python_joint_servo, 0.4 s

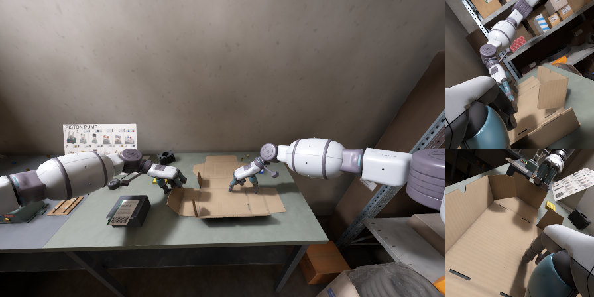R joints 108 40 -105 84 121 -45 -60, 752 -101 20, 0 1 -100, 7 100 1, 77, tips 24 -10 151, 22 120 155, 9 54 93. L joints 98 56 -93 86 146 -54 -88, 708 204 67, 0 -38 -92, -3 92 -38, 8, tips 24 -25 133, 30 -52 80, 8 -54 93. Torso joints 463. Base. Head 0 33. Camera 211 1 623, 84 0 -54, 0 -100 0
right.servo_j([1.884, 0.698, -1.830, 1.469, 2.105, -0.787, -1.042])
right.gripper.move(0.077)
right.move_thumb(0.024, -0.010, 0.151)
right.move_index(0.022, 0.120, 0.155)
right.move_middle(0.009, 0.054, 0.093)
left.servo_j([1.716, 0.974, -1.616, 1.502, 2.545, -0.936, -1.542])
left.gripper.move(0.008)
left.move_thumb(0.024, -0.025, 0.133)
left.move_index(0.030, -0.052, 0.080)
left.move_middle(0.008, -0.054, 0.093)
torso.move(0.463)
base.move(0.000, 0.000, 0.000)
head.move(-0.001, 0.575)

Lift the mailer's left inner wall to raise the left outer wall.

right.servo_j([1.879, 0.692, -1.839, 1.462, 2.099, -0.787, -1.041])
right.gripper.move(0.075)
right.move_thumb(0.026, -0.009, 0.152)
right.move_index(0.022, 0.117, 0.156)
left.servo_j([1.785, 0.951, -1.640, 1.602, 2.402, -0.868, -1.351])
left.gripper.move(0.007)
left.move_thumb(0.024, -0.026, 0.133)
left.move_index(0.030, -0.051, 0.079)
left.move_middle(0.009, -0.055, 0.093)
torso.move(0.462)
